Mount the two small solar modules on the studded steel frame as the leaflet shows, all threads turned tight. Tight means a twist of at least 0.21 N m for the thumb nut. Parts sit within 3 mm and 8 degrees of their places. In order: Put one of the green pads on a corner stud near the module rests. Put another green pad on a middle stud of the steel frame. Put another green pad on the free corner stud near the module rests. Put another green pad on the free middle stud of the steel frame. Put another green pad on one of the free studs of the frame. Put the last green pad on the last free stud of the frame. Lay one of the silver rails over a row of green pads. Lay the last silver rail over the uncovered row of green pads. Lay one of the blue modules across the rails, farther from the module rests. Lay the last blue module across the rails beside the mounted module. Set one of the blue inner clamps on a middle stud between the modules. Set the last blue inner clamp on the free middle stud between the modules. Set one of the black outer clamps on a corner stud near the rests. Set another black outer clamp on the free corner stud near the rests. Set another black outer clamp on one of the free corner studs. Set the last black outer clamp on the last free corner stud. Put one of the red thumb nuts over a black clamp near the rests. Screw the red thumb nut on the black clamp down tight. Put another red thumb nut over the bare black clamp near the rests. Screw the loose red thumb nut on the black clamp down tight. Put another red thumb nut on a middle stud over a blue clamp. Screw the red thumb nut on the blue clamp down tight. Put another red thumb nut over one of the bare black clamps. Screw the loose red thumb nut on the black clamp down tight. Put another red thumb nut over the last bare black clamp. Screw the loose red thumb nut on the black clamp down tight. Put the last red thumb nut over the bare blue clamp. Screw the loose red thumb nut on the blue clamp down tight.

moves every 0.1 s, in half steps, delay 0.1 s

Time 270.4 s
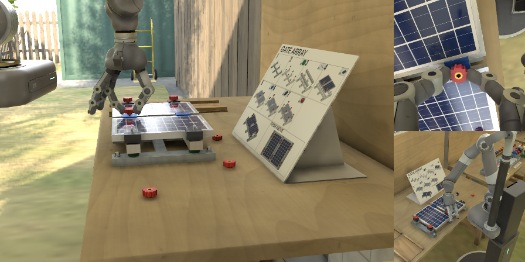C515 R453563566500600500404500527021t500476675i530596676m500520677r470596676e411412531

R500502500500608500500
R500502500502606500500
R500504502502606500500
R502502500500606500500
R502502500500606500500
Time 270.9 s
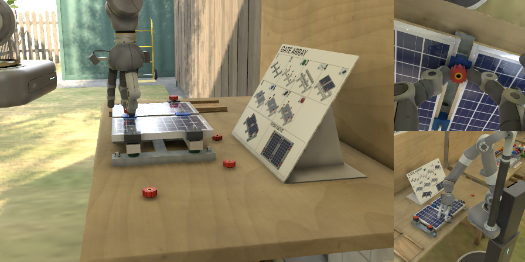C515 R453563566500600500473500596021t500476675i530595676m500520677r470594676e409412534

R500502500500606500500
R500502500500606500500
R500502500500606500500
R500502500500606500500
R500502500502606500500
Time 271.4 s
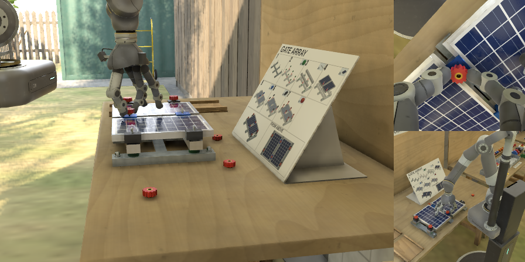C515 R453563566500600500567500574021t500476675i530595676m500520677r470594676e407412538

R500502498502606500500
R500502498500606500500e492502521
R500502500500606500500
R498502500500606500500
R498502498500606500500
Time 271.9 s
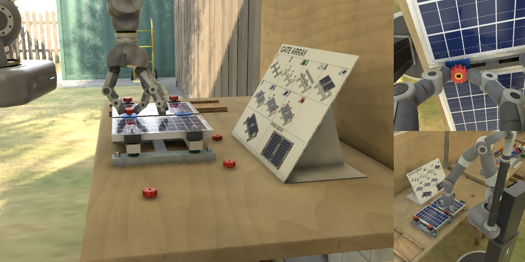C515 R454563566500600500598500483021t500476675i530595676m500520677r470594676e405412542

R498502500500606500500
R498502500500608500500
R498502500500608500500
R498502500500608500500
R498502500500610500500
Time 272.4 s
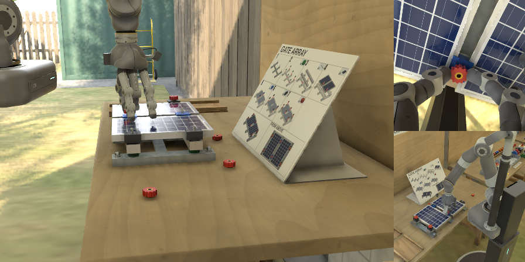C515 R453563565500600500537500407021t500476675i530595676m500520677r470594676e403412545

R498502500500610500500
R498502500500610500500
R498502502500612500500
R498502502500612500500t500506498m500490497
R498500502500596500500t500503499m500496499e483506528
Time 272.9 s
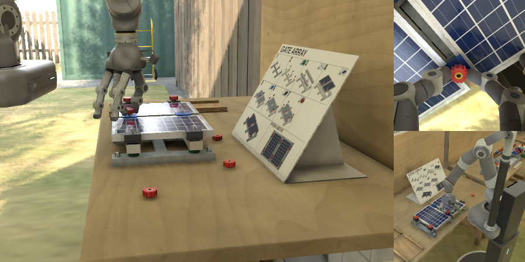C515 R453564565500600500437500422021t500476675i530595676m500520677r470594676e400413551

R498498502500572500500t500499500m500501500
R500498500500526500500t500498500m500502500
R500500500500474500500t500497500m500503500
R500500500500432500500t500496500m500503500
R500498500500404500500i500502499m500504500r500502499
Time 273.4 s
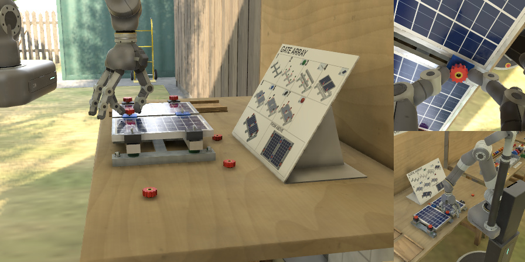C515 R453563566500600500420500440026t500473676i530595676m500523677r470594676e397413554

R500498500500392500500i500514493m500504500r500514493
R500500498500392500500t500498500i500517491r500520489
R502500498500392500500i500516490m500502501r500517490
R502500500500394500500i500515489r500514490
R500500502500396502500i500512491r500511491
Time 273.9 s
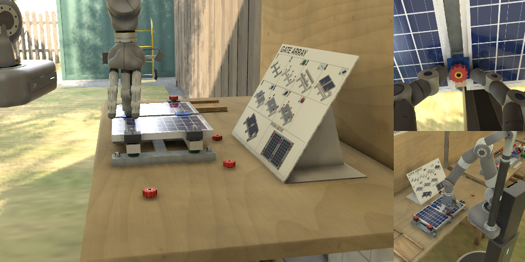C515 R453563565501600500510500401035t500470676i530612666m500528678r470614665e401412548

R500500500500396502500i500510493m500501500r500509493
R502500500502396500500
R500500500502396500500
R500500500500396500500
R500500500500396500500
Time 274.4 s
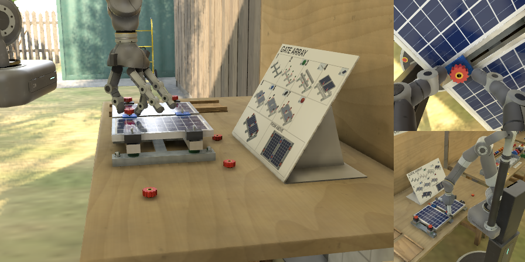C515 R453563566500600500590500456036t500469676i530624657m500529678r470625657e404412543

R500498500500396500500
R500498500500396500500
R500500500500396500500
R500500500500396500500
R500500500500396500500
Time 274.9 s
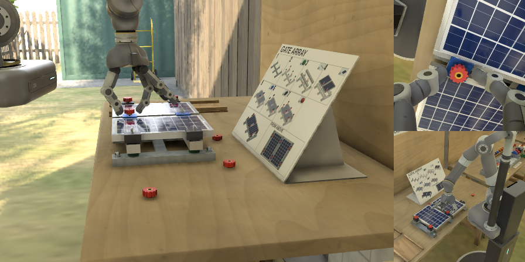C515 R453563566500600500585500553036t500469676i530624657m500529678r470625657e406411539

R498500500500398500500
R498500500500396500500
R500500500500396500500
R500500500500396500500
R500500500500398500500e504500496
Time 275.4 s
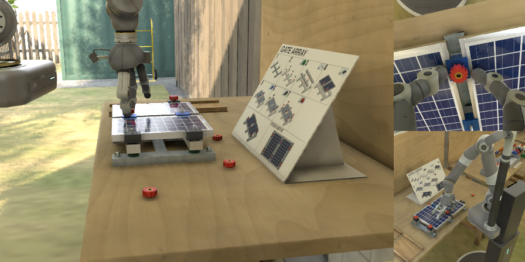C515 R453563566500600500500500600036t500469676i530624657m500529678r470625657e408411536

R500500500498396500500
R498500500498396500500
R500500498500396500500
R500500498500396500500
R500500500500396500500t500508500m500491500
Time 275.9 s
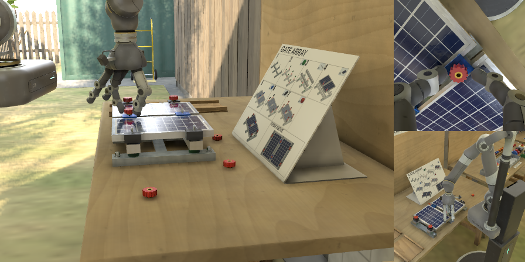C515 R453563566500600500415500553036t500469676i530624657m500529678r470625657e409411533

R500500500500396500500t500502499m500497499
R500500498500404500500t500501500m500498500
R498500498500422500500t500504500m500495500
R498500500500446500500t500504500m500496500
R500500500500474500500t500501500m500495500
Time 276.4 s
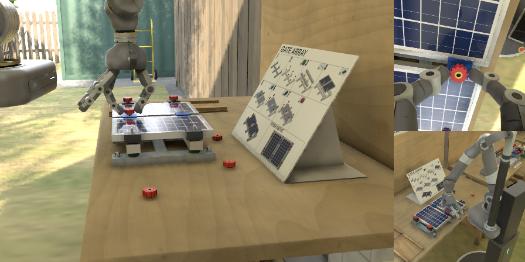C515 R453563566500600500405500469025t500474676i530624657m500523678r470625657e412412529

Rt500501499m500498499
R500500500t500504499i500497502m500493498r500497503
Rt500507498i500493506m500489496r500493506
R500500500500510500500t500505499i500493506m500494498r500493506
R500502500500532500500t500502500i500492506m500497499r500492506
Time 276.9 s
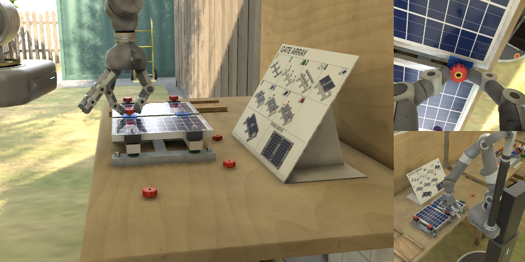C515 R453563566500600500407500464022t500475675i530620661m500520678r470620661e412412529

R500502500500558500500i500492506r500493505
R500500500500584500500t500503499i500493505m500496498r500494504
R500500500500600500500t500504499i500493505m500494498r500493505
R500502500500604500500t500505498i500493504m500493497r500492505
R500502500500606500500t500506498i500494504m500491497r500492505
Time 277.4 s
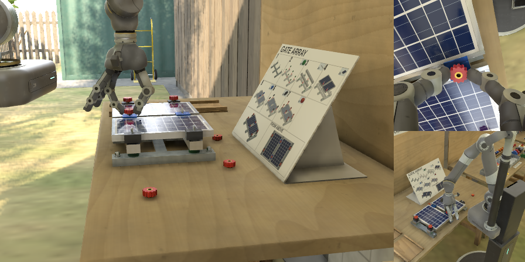C515 R453563566500600500406500534023t500475676i530609669m500521677r470610669e411412531

R500500500500606500500t500506498i500494503m500490497r500493504
R500500500500604500500i500494503r500494503
R500500500500604500500t500507498i500496502r500495503
R500500500500604500500i500495502m500490497r500495502
R500500500502604500500
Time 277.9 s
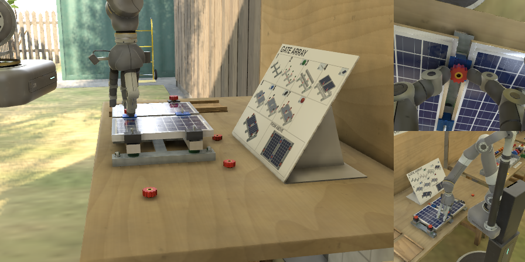C515 R453564566500600500479500598022t500475675i530600674m500520677r470600674e409411535

R500500500502604500500i500496502r500497501e490500517
R500500500500604500500i500497501r500497501
R500500500500604500500
R500500500500604500500
R500500500500604500500
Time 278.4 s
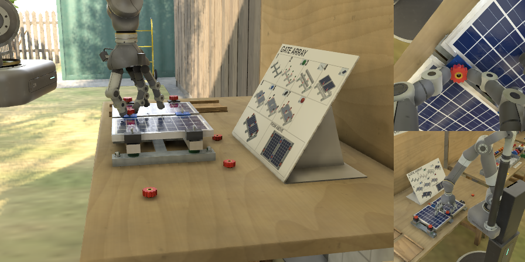C515 R454564566500600500572500569022t500475675i530594676m500521678r470595676e407411539

R500500500500604500500
R500500500500604500500
R500500500500604500500
R498500500500604500500
R498500500500604500500
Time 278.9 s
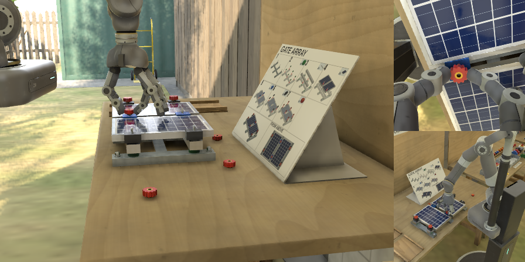C515 R454564566500600500597500476022t500475675i530594676m500521678r470595676e405412542

R500500500500604500500
R500500500500606500500
R498500500500606500500
R498500500500608500500
R498500500500608500500
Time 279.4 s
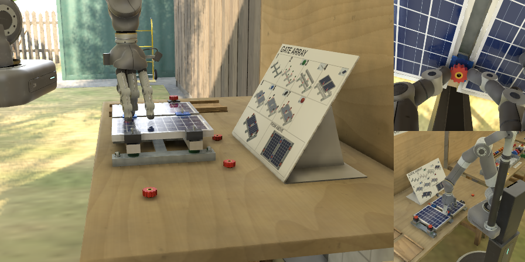C515 R453564565500600500530500405022t500476675i530594676m500521678r470595676e403412546

R500500500500608500500
R500500500500610500500e483506526
R498500500500610500500
R498500502498604500500t500505499m500492498
R500498500498586500500t500502499m500497499
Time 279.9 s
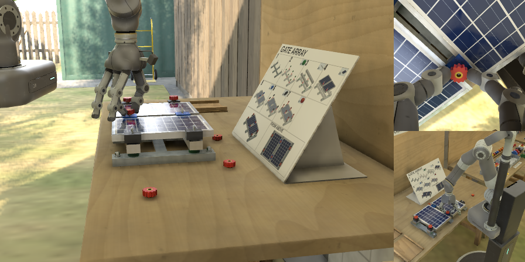C515 R453564566500600500432500427022t500475675i530594676m500521678r470595676e399413552

R500498500500560500500t500499500m500501500
R500498500500510498500t500498500m500502500
R500498500500460500500t500497500m500503500
R500498498500420500500t500496500m500504500
R500500498500398500500i500504498m500505500r500504498
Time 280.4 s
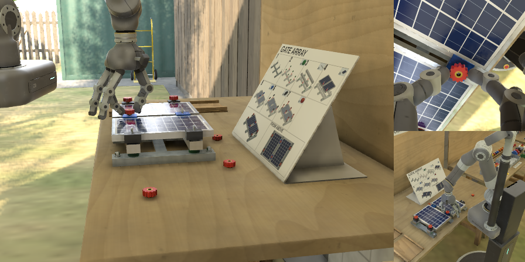C515 R453563566500600500423500436028t500473676i530594676m500524678r470595676e397414554

R500500500500392500500i500515492r500515492
R500500500500392500500i500517491r500517491
R502500500500390500500t500499500i500520488r500516490
R502500500500390500500i500516489m500501500r500514490
R502498500500392500500i500511491r500512491
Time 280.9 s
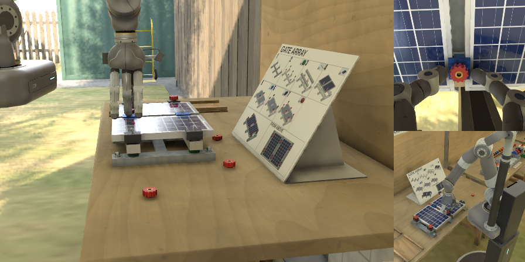C515 R453563566500600500517500402035t500470676i530616665m500528678r470613666e401412548

R500498500500396502500i500506495r500509493
R500500500500396502500
R500500500500396500500i500502498
R500500500500396500500r500501499
R500500500500396500500r500501499
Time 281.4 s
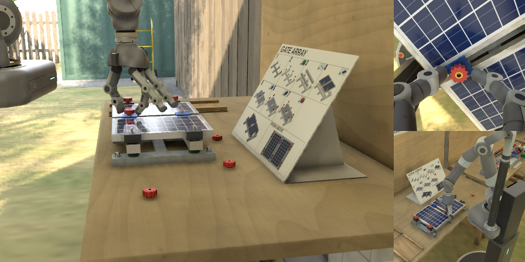C515 R453563566500600500593499464036t500470676i530623658m500529678r470624658e403412543

R500500500500396500500i500504497
R500500500500396502500
R500500500500396502500i500503498
R500500500500398500500
R498500500500396500500
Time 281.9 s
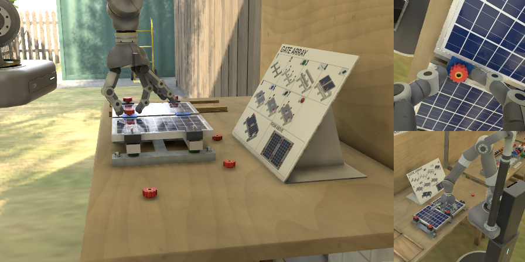C515 R454563566500600500580500560036t500470676i530626656m500529678r470625657e406412539

R498500500500396500500
R500500500500396500500
R500500500500396500500
R500500500500396502500
R500500500500396502500e505500494
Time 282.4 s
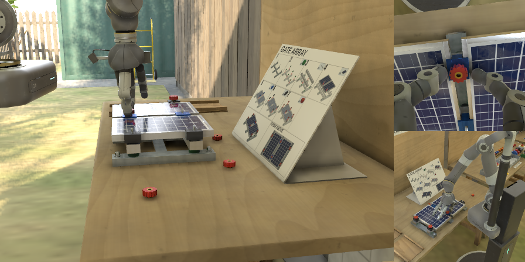C515 R453563566500600500491500600036t500470676i530624658m500529678r470625657e408411536

R500500500500396500500
R498498500500396500500
R498498498500396500500
R500500498500396500500t500503500m500497500
R500502500500396500500t500505500m500495500
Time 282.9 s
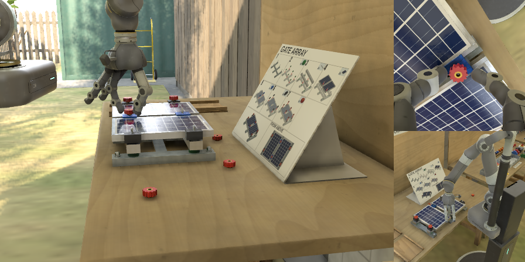C515 R453563566500600500411500545035t500470676i530624658m500529678r470625657e409412533

R500502500500398500500m500495500
R500500498500412500500t500505500m500495500
R500500498500430500500t500505500m500495500
R500500500500458500500t500501500m500499500
R498500502500484500500t500503499i500500499m500495498r500498502
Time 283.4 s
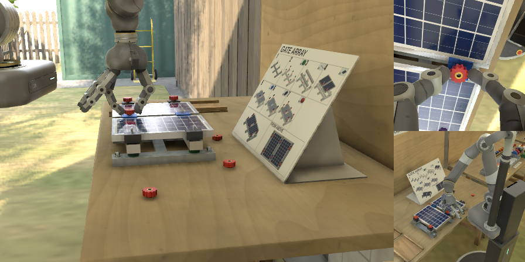C515 R453563565500600500406500465025t500474676i530624658m500522678r470625657e411412530

Rt500506498i500496503m500491497r500493506
Rt500508497i500493506m500489496r500493506
R500500500500502500500i500493506r500492506
R500500500500520500500t500509497i500494504m500489496r500492506
R500500500500544500500i500495504r500492506
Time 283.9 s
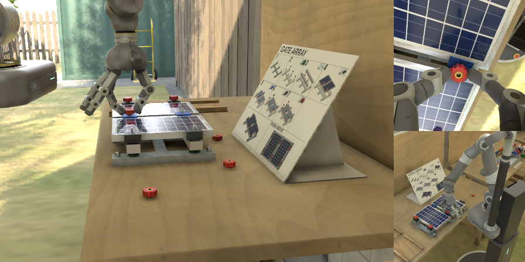C515 R453563566500600500406500465023t500475676i530614666m500521678r470616664e412412529

R500500500500570500500i500495503r500492505
R500500502500592500500i500494504r500492505
R500500502500602500500r500492505
R500500500500604500500i500496502r500492505
R500500500500604500500r500492504
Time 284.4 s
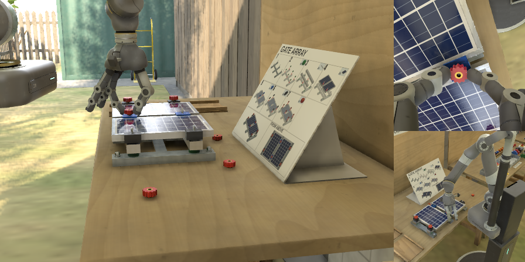C515 R453564566500600500409500542022t500475676i530605672m500521678r470604672e410412532

R500500500500604500500
R500500500500604500500i500496502
R500500500500604500500i500495502r500497501
R500500500500604500500e490498519
R500500500500604500500i500496502
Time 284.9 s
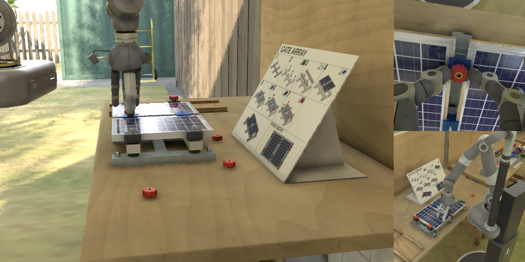C515 R453564566500600500487500599022t500475676i530599674m500521678r470596676e409412535

R500500500500604500500i500496502
R500500500500604500500
R500500500500604500500
R500500500500604500500
R500500500500604500500
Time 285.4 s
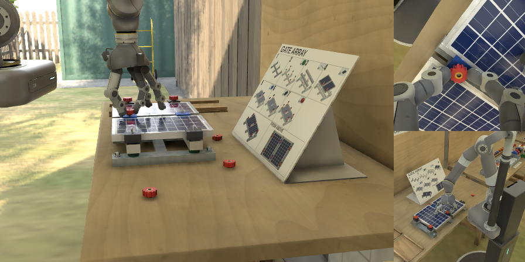C515 R453564566500600500577500564022t500475676i530595676m500521678r470595676e407412539

R500500500500606500500
R500498500500606500500
R500498500500604500500
R498500500500604500500
R498500500500604500500
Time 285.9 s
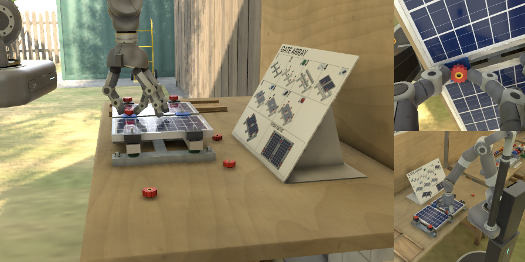C515 R454564566500600500595500468022t500475676i530595676m500521678r470595676e405412543

R498500500500604500500
R498498500500604500500
R498498500500606500500e485502522
R498500500500608500500
R498500500500608500500
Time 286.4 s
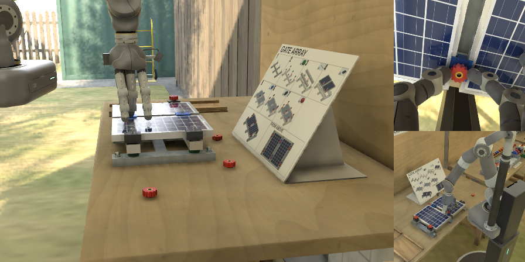C515 R453564566500600500522500402022t500476676i530595676m500522678r470595676e402412547

R498498500500610500500
R498498500500612500500
R498500500500612500500
R498498500500600500500t500504499m500494498
R498498500500578500500t500501500m500500501
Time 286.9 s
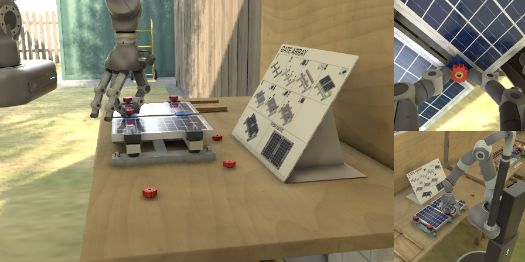C515 R453564566500600500425500433022t500476676i530595676m500521678r470595676e398413553

R498498500t500499500m500502500
R500496500500482500500t500498500m500503500
R500498498500436500500t500497499m500504499
R500500498500404500500t500496500m500504500
R500500498500390500500t500497500i500510495m500503500r500510495
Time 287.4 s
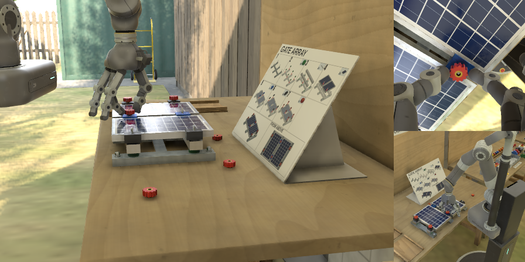C515 R453563565500600500430500428029t500472676i530595676m500525678r470595676e397413554

R502498500500390500500t500498500i500517491m500502500r500519489
R502498500500390500500i500519489m500502500r500520488
R500500500500390500500t500499500i500515490r500518488
R500500500500392500500i500510492r500511492
R502500500500394500500i500507494r500507494
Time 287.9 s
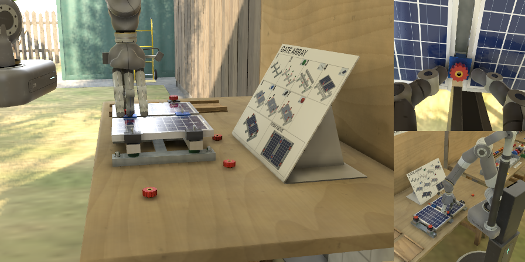C515 R453563565500600500530500405035t500470676i530617664m500528678r470619662e401412547

R502500500500396500500i500506494
R500500500500396500500i500505496r500503498
R500500500500396500500
R500500500500398500500
R500500502500396502500
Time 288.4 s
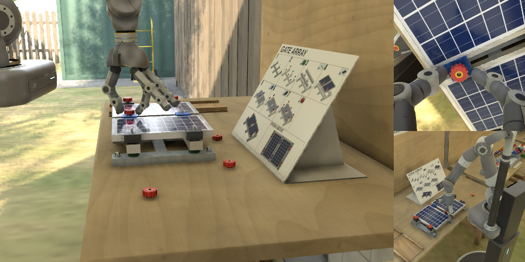C515 R453563566501600500597499475035t500470676i530625657m500528678r470625657e404411543

R500500500500396502500
R500500500500396500500
R500498500500396500500
R498498500500396500500
R500500500500396500500
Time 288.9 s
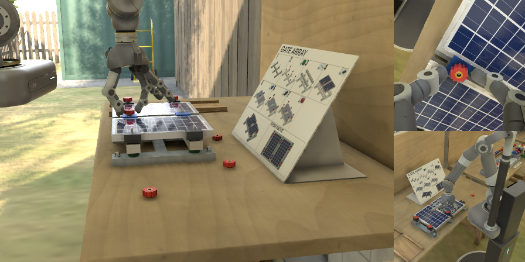C515 R453563566500600500572500569035t500470676i530624657m500529678r470625657e406411539

R500500500500398500500e505500494
R500500500500396500500
R498500500500396500500
R500500500500396500500
R500500500500396500500
